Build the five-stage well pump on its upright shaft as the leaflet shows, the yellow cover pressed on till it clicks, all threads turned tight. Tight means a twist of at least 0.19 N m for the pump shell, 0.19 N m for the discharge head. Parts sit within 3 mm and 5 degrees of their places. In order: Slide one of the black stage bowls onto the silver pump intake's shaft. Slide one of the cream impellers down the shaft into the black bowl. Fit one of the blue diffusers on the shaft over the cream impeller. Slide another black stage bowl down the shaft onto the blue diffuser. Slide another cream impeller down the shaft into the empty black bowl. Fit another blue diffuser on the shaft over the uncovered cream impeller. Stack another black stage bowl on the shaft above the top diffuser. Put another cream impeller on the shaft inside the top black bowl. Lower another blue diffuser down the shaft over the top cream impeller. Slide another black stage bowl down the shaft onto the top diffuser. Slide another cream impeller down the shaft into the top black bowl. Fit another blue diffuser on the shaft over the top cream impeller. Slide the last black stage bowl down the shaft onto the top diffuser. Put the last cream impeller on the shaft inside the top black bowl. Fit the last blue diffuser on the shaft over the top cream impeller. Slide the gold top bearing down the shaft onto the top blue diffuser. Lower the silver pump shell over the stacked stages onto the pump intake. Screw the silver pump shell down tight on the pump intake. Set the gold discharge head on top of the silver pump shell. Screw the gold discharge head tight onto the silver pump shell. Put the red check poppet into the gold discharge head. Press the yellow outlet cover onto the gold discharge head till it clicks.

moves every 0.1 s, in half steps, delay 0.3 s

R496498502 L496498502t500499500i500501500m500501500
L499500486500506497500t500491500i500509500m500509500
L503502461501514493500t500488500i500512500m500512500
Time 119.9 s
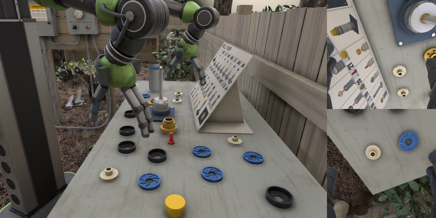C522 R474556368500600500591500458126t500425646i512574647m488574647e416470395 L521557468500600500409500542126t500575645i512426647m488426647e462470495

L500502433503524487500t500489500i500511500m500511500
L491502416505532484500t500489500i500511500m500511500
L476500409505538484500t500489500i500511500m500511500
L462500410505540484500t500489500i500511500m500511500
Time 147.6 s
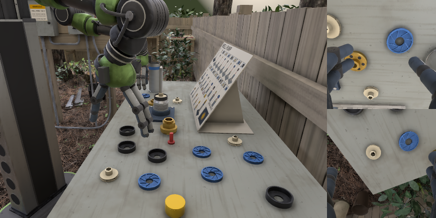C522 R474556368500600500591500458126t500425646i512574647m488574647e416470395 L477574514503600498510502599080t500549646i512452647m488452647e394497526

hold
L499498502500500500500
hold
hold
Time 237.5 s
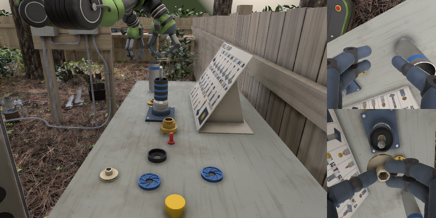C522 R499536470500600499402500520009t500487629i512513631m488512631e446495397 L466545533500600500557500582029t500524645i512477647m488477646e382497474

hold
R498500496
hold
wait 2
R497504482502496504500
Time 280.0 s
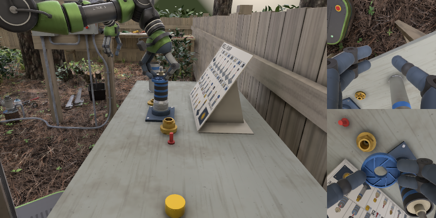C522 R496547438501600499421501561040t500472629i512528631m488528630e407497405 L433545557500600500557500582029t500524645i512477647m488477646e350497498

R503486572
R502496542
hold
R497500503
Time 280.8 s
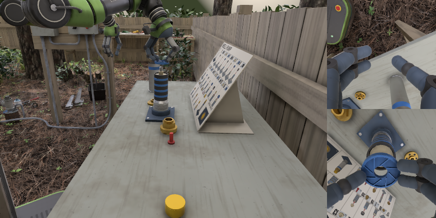C522 R497539463500600500421501561039t500472629i512528631m488528630e420495416 L433545557500600500557500582029t500524645i512477647m488477646e349497498

hold
hold
R498498496
hold
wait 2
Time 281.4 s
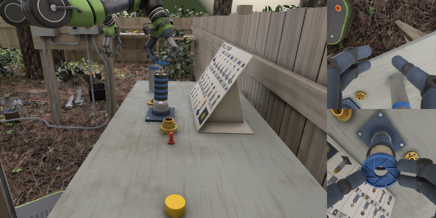C522 R497539463500600500421500561039t500472629i512528631m488528630e420495416 L433545557500600500557500582029t500524645i512477647m488477646e349497498

R496504499498500499500
R494508498497500497500
R494510498
R497512497
R497522497
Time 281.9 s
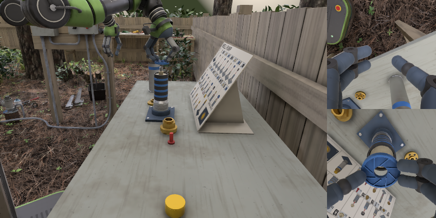C522 R497539463501600500421501561039t500472629i512528631m488528630e420496416 L433545557500600500557500582029t500524645i512477647m488477646e349497498

R497532497
R498538499
R498534499501500498500
R498526499
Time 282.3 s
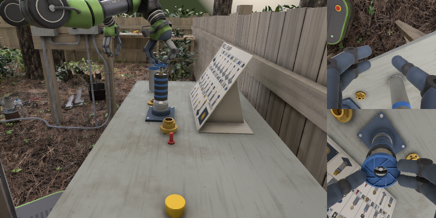C522 R497541463501600499421502561039t500472629i512528631m488528630e419496416 L433545557500600500557500582029t500524645i512477647m488477646e349497498

R498518499
hold
hold
hold
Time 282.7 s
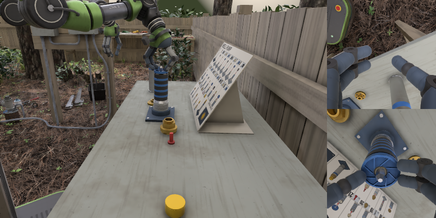C522 R497548463502600499421502561039t500472629i512528631m488528630e418496415 L433545557500600500557500582029t500524645i512477647m488477646e349497498

R498502499
hold
Rt500506498i500496499m500496499
Rt500502500i500499500m500498500
R498500499t500499500i500501500m500501500
R498498499t500498500i500502500m500502500
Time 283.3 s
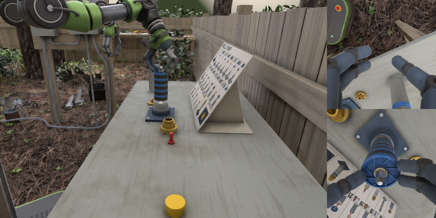C522 R497548463502600499421502561040t500471629i512528631m488529630e418496415 L433545557500600500557500582029t500524645i512477647m488477646e349497498

R500494500t500496500i500504500m500504501
R504474508500498500500t500495503i500505502m500505504
R508456522500494500500t500491508i500508507m500507507
R519468556500484500500t500493507
R522502587499476502500
R509542603499472502500
R488572601500474500500m500500501
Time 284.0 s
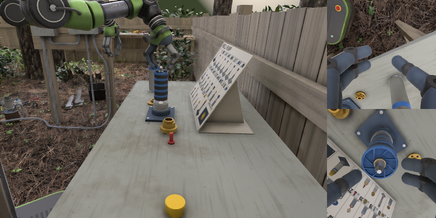C522 R498544465502600499419502559055t500463634i512535635m488536636e419496416 L433545557500600500557500582029t500524645i512477647m488477646e349497498

R461592587500476500500
R446600572502478501500
R442608559503478503500
R451610551504480501500
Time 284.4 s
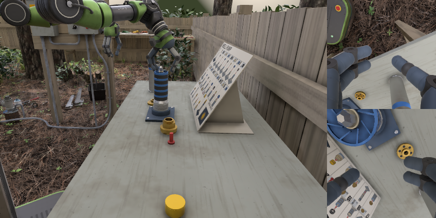C522 R499552483501600498411502546059t500461637i512538638m488537638e425493425 L433545558500600500557500582029t500524645i512477647m488477646e349497498

R465606536504484501500
R480590525503488503500
R490558512
hold
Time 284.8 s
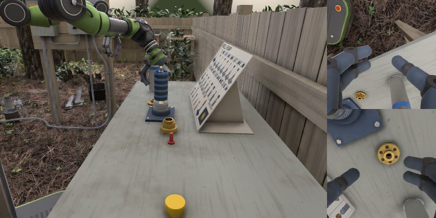C522 R490571493501600499406501534059t500461637i512537638m488537638e425491431 L433545557500600500557500582029t500524645i512477647m488477646e349497498

hold
R500498497501500498500
hold
R500498497
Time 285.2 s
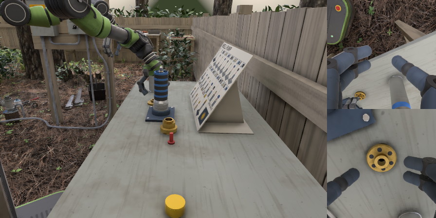C522 R488581496500600500405500530059t500461637i512537638m488537638e428489436 L433545558500600500557500582029t500524645i512477647m488477646e349497498

R498500499t500505494i500495494m500496494
R498512499t500506493i500495493m500495493
R498526499t500505494i500495494m500496494
R500532497t500505497i500496498m500496497
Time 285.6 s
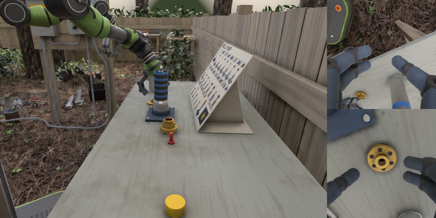C522 R489581496500600500405500530059t500461636i512537637m488537638e427489436 L433545557500600500557500582029t500524645i512477647m488477646e349497498

R500532497t500505499i500495499m500496499
R500528497t500505500i500495500m500496500
R498522499t500505500i500495500m500495500
R498516499t500505500i500495500m500495500
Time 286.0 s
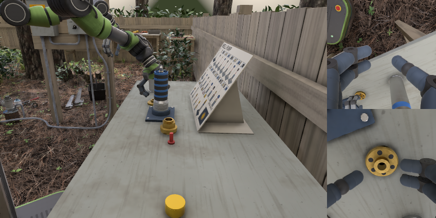C522 R489585496500600500405500530045t500469629i512530631m488531631e429488438 L433545558500600500557500582029t500524645i512477647m488477646e349497498

R497512497t500505500i500495500m500495500
Rt500505500i500495500m500495500
R498502499t500505500i500495500m500495500
R498502499t500505500i500495500m500495500
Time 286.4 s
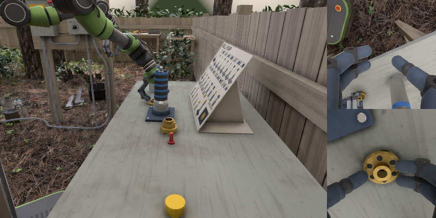C522 R489589496500600500405500530033t500475629i512524631m488525631e431486441 L433545558500600500557500582029t500524645i512477647m488477646e349497498

Rt500505500i500495500m500495500
Rt500505500i500495500m500495500
R498502496t500499500i500495500m500495500
Rt500501500i500499500m500499500
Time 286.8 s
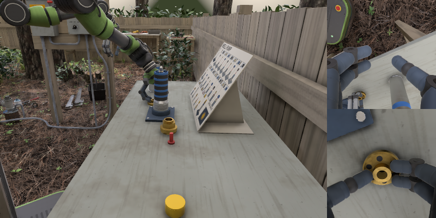C522 R489590496500600500405500530021t500481629i512519631m488519631e431485442 L433545557500600500557500582029t500524645i512477647m488477646e349497498

Rt500504498i500497498m500498498
Rt500508496i500496497m500496497
R498498499t500508496i500494497m500495497
R498486499m500494497
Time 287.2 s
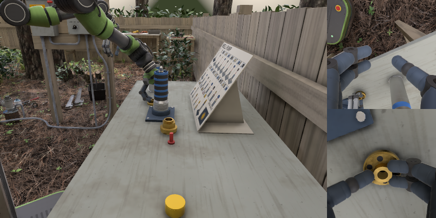C522 R489590496500600500405500530017t500482629i512516631m488516631e432485442 L433545557500600500557500582029t500524645i512477647m488477646e349497498

R498470496
R499448494
R502430491
R504408485
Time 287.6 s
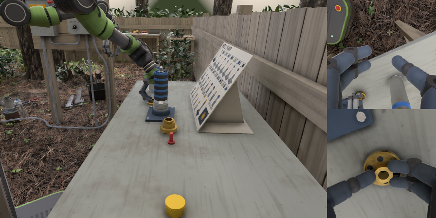C522 R489589496500600500405500530015t500484628i512516631m488517630e431486442 L433545558500600500557500582029t500524645i512477647m488477646e349497498

R508392481
R512382479
R515380479
R519380474
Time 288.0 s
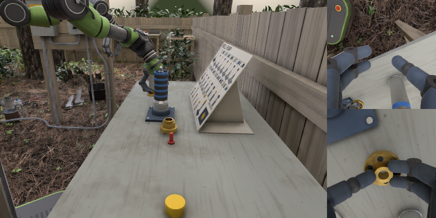C522 R489577494500600500405500530015t500484628i512516631m488517630e427490434 L433545557500600500557500582029t500524645i512477647m488477646e349497498

R522382469
R524388455
R528396443
R528414427
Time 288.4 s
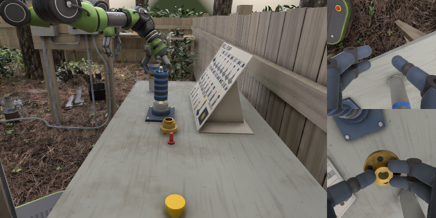C522 R492556490500600500405500530015t500484628i512516631m488517630e423493427 L433545557500600499557500582029t500524645i512477647m488477646e349497498

R527434419
R522462425
R516484439498500499500
R510496462t500506498i500493496
